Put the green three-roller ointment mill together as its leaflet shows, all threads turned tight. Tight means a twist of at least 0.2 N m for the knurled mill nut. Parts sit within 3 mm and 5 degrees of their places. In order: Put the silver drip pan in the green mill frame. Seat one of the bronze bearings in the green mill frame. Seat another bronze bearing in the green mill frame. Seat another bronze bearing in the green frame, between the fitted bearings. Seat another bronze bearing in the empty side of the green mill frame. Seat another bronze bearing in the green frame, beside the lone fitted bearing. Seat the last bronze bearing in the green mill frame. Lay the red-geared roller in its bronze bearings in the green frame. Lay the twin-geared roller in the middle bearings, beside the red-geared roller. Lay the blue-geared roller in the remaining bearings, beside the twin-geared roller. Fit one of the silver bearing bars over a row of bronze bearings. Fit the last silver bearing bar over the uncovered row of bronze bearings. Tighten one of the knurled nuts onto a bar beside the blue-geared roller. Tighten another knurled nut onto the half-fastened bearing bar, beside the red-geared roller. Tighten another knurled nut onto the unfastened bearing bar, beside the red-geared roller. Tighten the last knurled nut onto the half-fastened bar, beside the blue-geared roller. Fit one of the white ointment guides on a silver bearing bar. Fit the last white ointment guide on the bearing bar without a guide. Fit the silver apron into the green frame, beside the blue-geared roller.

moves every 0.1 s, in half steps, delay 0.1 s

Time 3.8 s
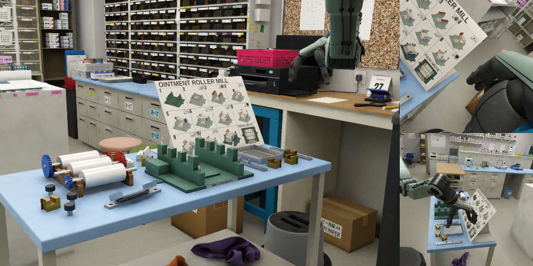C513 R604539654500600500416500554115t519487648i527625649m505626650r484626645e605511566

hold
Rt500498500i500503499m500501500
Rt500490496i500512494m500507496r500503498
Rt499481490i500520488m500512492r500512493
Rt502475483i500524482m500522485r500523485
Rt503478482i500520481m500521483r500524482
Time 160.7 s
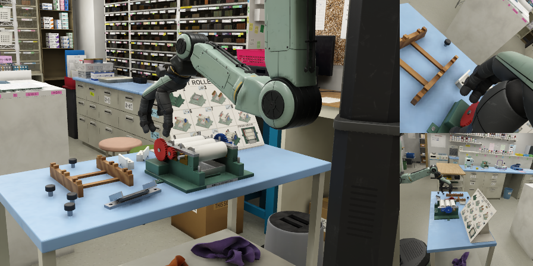C513 R467566540501600501428500569048t519523649i531591650m508590650r486549580e547533461

R413510429498490501500t500502500i500496500m500496500
R410512426498490501500i500497500m500498500
R408516426499490502500t501510498i500493499m500495499r500500497
R410522426499490502500t500500499i500499500m500499500r500499500
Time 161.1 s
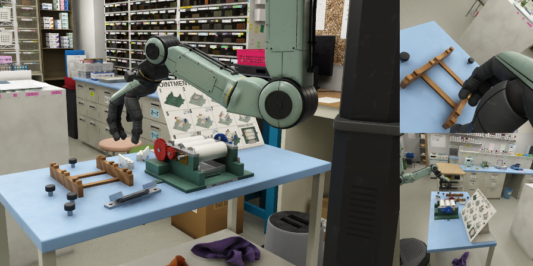C513 R448568523501600501423500564040t519526649i531585650m508586650r486549580e545534467

R412530427498490501500t500499500i500501500r500500501
R413538429498492501500
R424550438498494501500t500499501m500501500
R439562450499496502500
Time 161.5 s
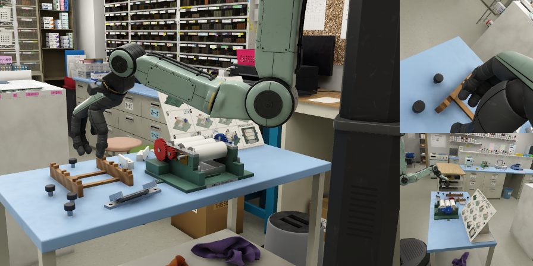C513 R428575507501600501419500559039t519527648i531585650m508585650r486548580e535534471

R463560469499496502500
R485546488
R498528499r500500499
R501512502
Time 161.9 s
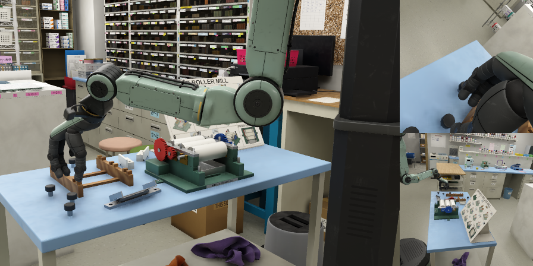C513 R421587501501600501418500557039t519527649i531585650m508585650r486549580e533534471

hold
hold
R500522500
R499546502
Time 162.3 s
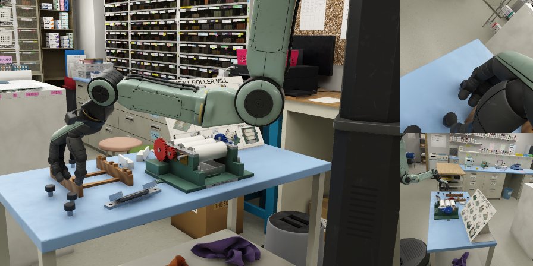C513 R421588501500600500418500557039t519527649i531585650m508585650r486549579e533534471

R501552502499502502500
R502544501
R502526501
R500508500
